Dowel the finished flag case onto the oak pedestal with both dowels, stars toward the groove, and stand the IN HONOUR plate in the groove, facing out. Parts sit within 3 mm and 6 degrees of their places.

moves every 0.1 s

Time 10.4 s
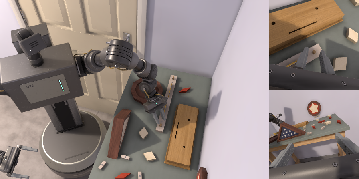C554 R384787348599507485485511402110e265814377 L536799406533580449416500445030e485690425

L503519494
L503514495
L502507498
L500503499
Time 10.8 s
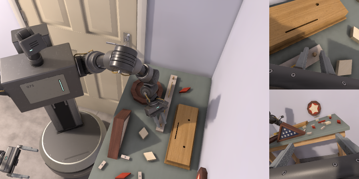C554 R384787348599507485485511402110e265814377 L537804404533580449416500446030e489695422

hold
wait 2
L500499500500500500470
hold
hold
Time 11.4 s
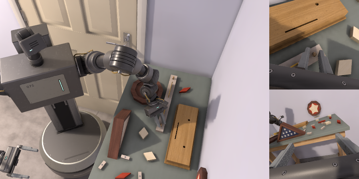C554 R384787348599507485485511402110e265814377 L537804404533580449416500446016e489695422

hold
hold
hold
L501497501
L501489502
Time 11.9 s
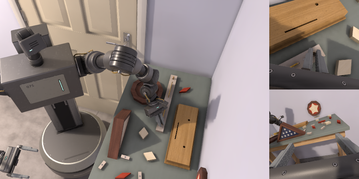C554 R384787348599507485485511402110e265814377 L536804404532580449416500446009e489695422

L502477502e485483508
L503466501e476477511
L512468493e480483506
L527481481e495499497
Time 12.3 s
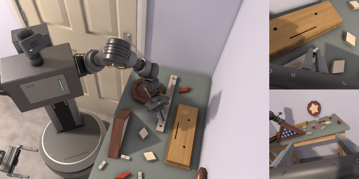C554 R384787348599507485485511402110e265814377 L537794404533580449416500446009e482688426

L539494470e507512488
L540501462500499500500e510518484
L535500457e508519482
L529497454e506519482
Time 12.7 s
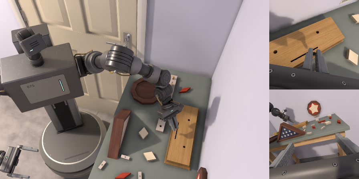C554 R384787348599507485485511402110e265814377 L552792392533580450416500445009e485694420

L525498456e507519484
L526503460e511520487
L522509471e511521488
L512514485e506521486
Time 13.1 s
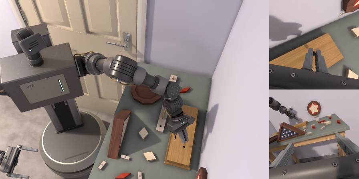C554 R384787348599507485485511402110e265814378 L563792374533580450416500445009e489702414

L503512496e500515488
hold
L499501500
hold
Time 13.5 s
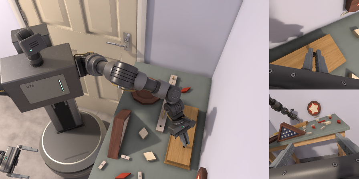C554 R384787348599507485485511402110e265814377 L564795373533580449416500445009e489706411

hold
L499503500500499499500
L497506499
L497508499
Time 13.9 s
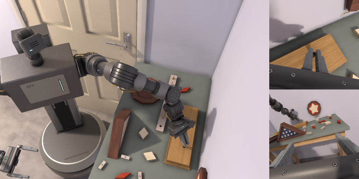C554 R384787348599507485485511402110e265814377 L564797372534579450417501444009e488707410

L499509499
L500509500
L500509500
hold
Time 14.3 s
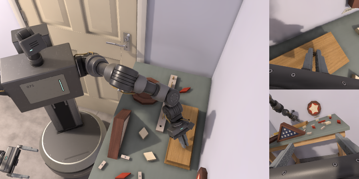C554 R384787348599507485485511402110e265814377 L563800372534579450417501444009e489709409

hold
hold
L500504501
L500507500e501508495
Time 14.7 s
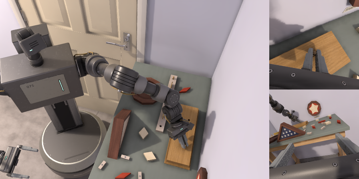C554 R384787348599507485485511402110e265814377 L563801372534579450417501444009e489710409

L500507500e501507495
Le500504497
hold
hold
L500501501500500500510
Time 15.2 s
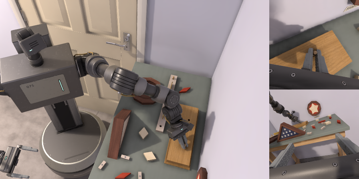C554 R384787348599507485485511402110e265814377 L563803372535579449417501444009e489711408

L500501501500500500509
hold
hold
L499500499503502502500
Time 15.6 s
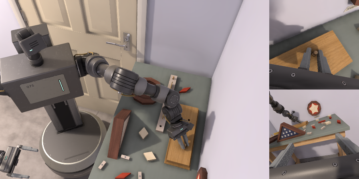C554 R384787348599507485485511402110e265814377 L564803372535579449417501444018e489711408

L499498499509505504500
L499496499513508505500
L499494500515509506500
L499494501515509506500
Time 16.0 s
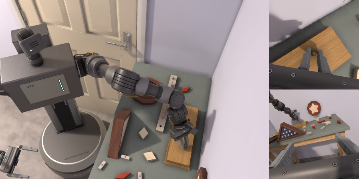C554 R384787348599507485485511402110e265814377 L563801372524589461411504454018e491712408

L499494501514509506500
L500494501514510506500
L499494501515510507500
L499495502515509507500
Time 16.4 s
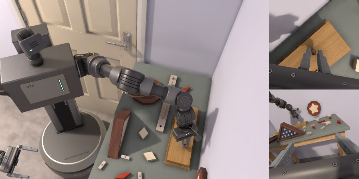C554 R384787348599507485485511402110e265814377 L563799372511597478406504467018e496715410

L499494502514509506500
L500494502514509506500
L499494501514510506500
L501494502512507505500
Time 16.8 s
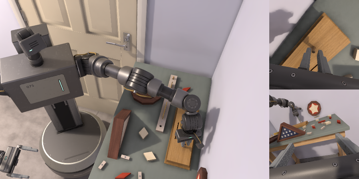C554 R384787348599507485485511402110e265814377 L562796373502600497402501481018e506722415

hold
hold
hold
hold
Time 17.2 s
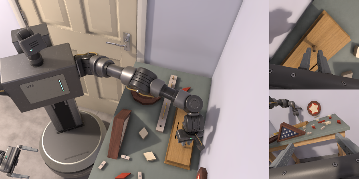C554 R384787348599507485485511402110e265814377 L563796373501600500402501482018e510725418

hold
L500500500500501500482
hold
L500499500500500500500
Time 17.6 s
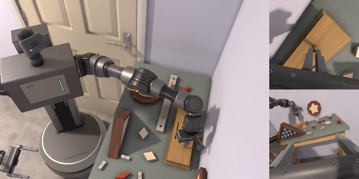C554 R384787348599507485485511402110e265814377 L563796373501600500402501482001e510725418

hold
hold
hold
L499502500
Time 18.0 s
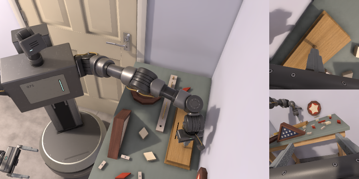C554 R384787348599507485485511402110e265814377 L563796373500600500402500482000e510725418

L499505500500501500500
L500509500
L501513500
L502519501
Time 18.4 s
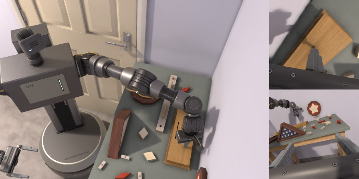C554 R384787348599507485485511402110e265814377 L562798373501600500401501483000e510726417

L502524501500500501500
L503525501
L503520501
L502513501
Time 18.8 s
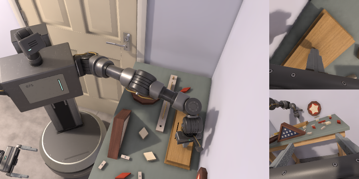C554 R383787348599507485485511402110e265814377 L562801373501600499401501483000e510728416

L501507501
L501504500
L501503500
hold
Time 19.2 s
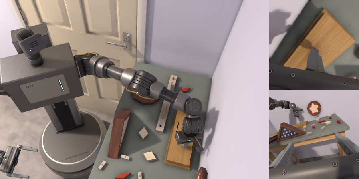C554 R384787348599507485485511402110e265814377 L562801373500600500401500483000e510728416

hold
hold
L501495501500500500530
L500486503500499500500
L499478512499496498500
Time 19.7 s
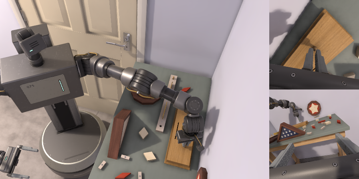C554 R384787348599507485485511402110e265814377 L563798374500600500402500482015e510726417

L497476525498492497500
L497482538497487496500
L498492546496483495500
L499499549496482494500
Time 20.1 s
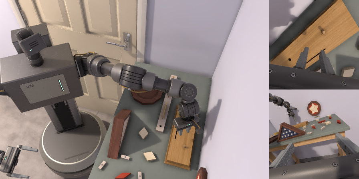C554 R384787348599507485485511402110e265814377 L562792389507600495407505464030e499713414

L499501550496482494500
L498501551496483493500e478483496
L498501552496483493500e484485499
L498501552496483493500
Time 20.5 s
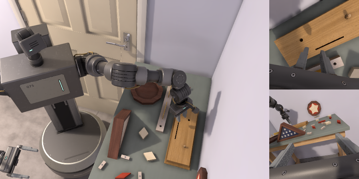C554 R384787348599507485485511402110e265814377 L561792410518598492419510442030e489706412

L498501552496483494500
L498502552495483494500
L498501552495483493500
L498501552495483493500
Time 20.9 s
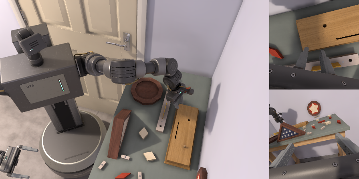C554 R384787348599507485485511402110e265814377 L561793431529595490436512424030e488702414

L498501552495483492500
L499501552495483493500e510491518
L499502553495483493500e513490522
L498501553494484492500
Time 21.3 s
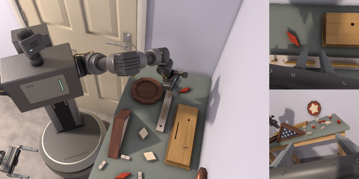C554 R384787348599507485485511402110e265814377 L560793452541591491457510410030e492699421

L498501554494484492500
L498501553494484492500
L498502553494484492500
L498502553493484492500
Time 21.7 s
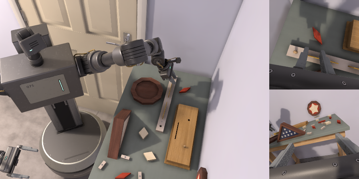C554 R384787348599507485485511402110e265814377 L560794474553584493479506402030e500696433

L499504550493485493500e522495547
L503515536495490495500e523504537
L508525518498495497500e524516521
L510527505
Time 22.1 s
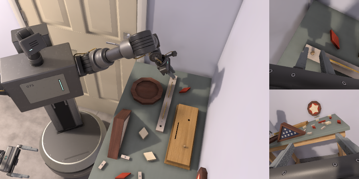C554 R384787348599507485485511402110e265814377 L561800486559581495492500400030e510698448

L508520500
L503511500
hold
hold
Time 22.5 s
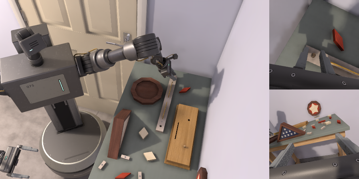C554 R384787348599507485485511402110e265814377 L563804486559581495492500400030e514702449

hold
hold
L500500500500500500470
hold
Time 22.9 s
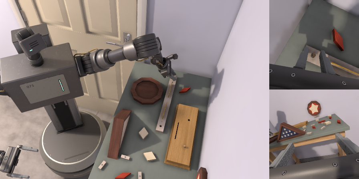C554 R384787348599507485485511402110e265814377 L563804486559581496492501400023e514702449

hold
hold
hold
hold
L500495500500499500500
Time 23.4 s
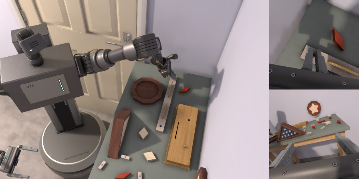C554 R384787348599507485485511402110e265814377 L563804486559581496492500400009e514702449

L499487500
L500476496500499500500
L501465489
L505468476
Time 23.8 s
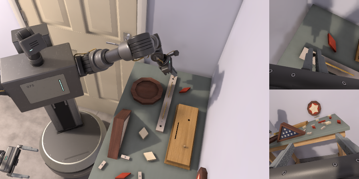C554 R384787348599507485485511402110e265814377 L563794483559581496493500400009e508697445

L509483459
L511498446e478511450
L512503440e476516449
L511503441e475518451
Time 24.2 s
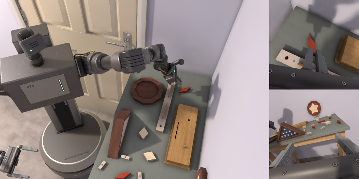C554 R384787348599507485485511402110e265814377 L568792462559581497493501400009e498700426

L509502442499499500500e474519455
L508501441e473519460
L509500441e473518464
L509500440e474517469
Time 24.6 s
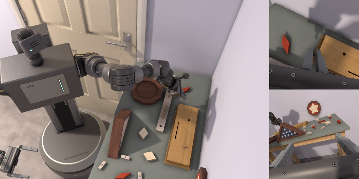C554 R384787348599507485485511402110e265814377 L571792438559581497494500400009e487708409

L510498442e478516475
L511498444e481515480
L511498447e486513484
L509504458e492513488
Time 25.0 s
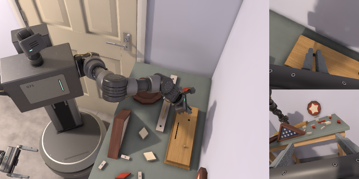C554 R384787348599507485485511402110e265814377 L575792416559581497494500400009e479714400

L506510476e498512492
L502513491500500500500e501510495
hold
L500502500
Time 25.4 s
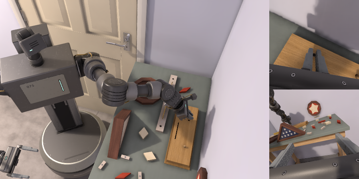C554 R384787348599507485485511402110e265814377 L576796411559581497494500400009e479718398

hold
hold
L500505501
L500509501500500499500
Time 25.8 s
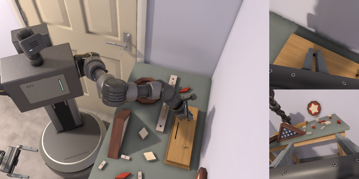C554 R384787348599507485485511402110e265814377 L576797411559581497494500400009e479718398

L500512501
L500510500
L500507500
hold
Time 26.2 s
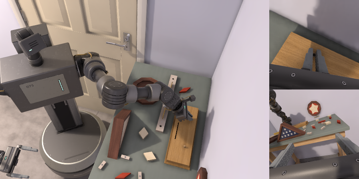C554 R384787348599507485485511402110e265814377 L576799411561580496494500400009e479721396

hold
hold
hold
L500504500500500501510
L500504500500500501509
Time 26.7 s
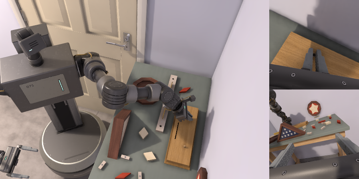C554 R384787348599507485485511402110e265814377 L576799411560580496494500400009e479721396

hold
hold
L500498501499498503500
L499495501498494508500
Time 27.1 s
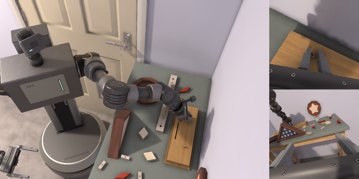C554 R384787348599507485485511402110e265814377 L576800412558582497496499400018e480721397

L499495501498491512500
L499496500498490515500
L498498500497489515500
L498498501497489515500
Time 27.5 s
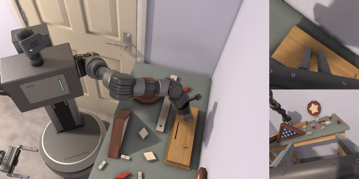C554 R384787348599507485485511402110e265814377 L575799412540592501511496401018e487715403

L498498501497490515500
L499497500497490516500
L499497500497490516500
L499497500497490515500
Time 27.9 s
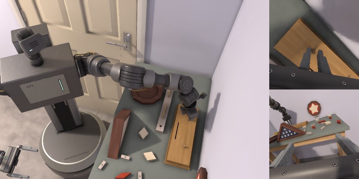C554 R384787348599507485485511402110e265814377 L575798412519598502526497404018e498712414

L498497500497490515500
L498497499497490515500
L499497500498492512500
L499499500499496507500
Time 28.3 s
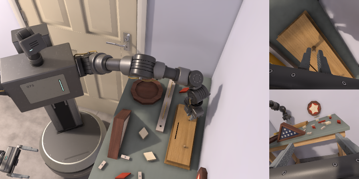C554 R384787348599507485485511402110e265814377 L574797412502600501537500407018e509712427

hold
hold
hold
L500500501500500499482
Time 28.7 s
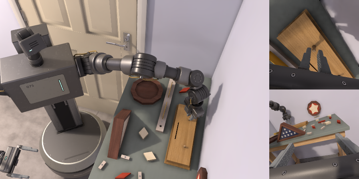C554 R384787348599507485485511402110e265814377 L574796411500600500538500408018e511712429

L501500501
hold
hold
hold
